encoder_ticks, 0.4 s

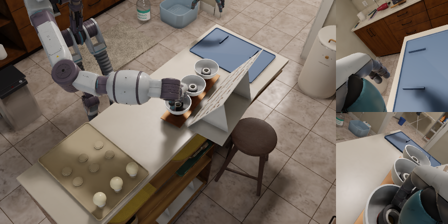R joints 95 14 -71 62 104 -82 -72, 781 88 91, 0 1 -100, -43 90 1, 34, tips 22 21 153, 22 95 155, 9 54 93. L joints 119 119 -95 137 55 -77 66, 382 612 195, 0 0 -100, -70 -71 0, 119, tips 22 22 148, 30 -138 149, 6 -138 150. Torso joints 490. Camera 1557 -551 1267, -50 38 -78, 60 80 0
3124,2205,1241,2752,3227,1111,1230,34,22,21,153,22,95,155,9,54,93,3400,3406,971,3608,2678,1170,2797,119,22,22,148,30,-138,149,6,-138,150,490

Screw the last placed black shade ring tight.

3144,2162,1224,2668,3260,1018,1080,29,21,23,153,22,91,155,9,54,92,3399,3405,972,3613,2676,1165,2802,119,21,22,147,30,-138,149,6,-138,150,491
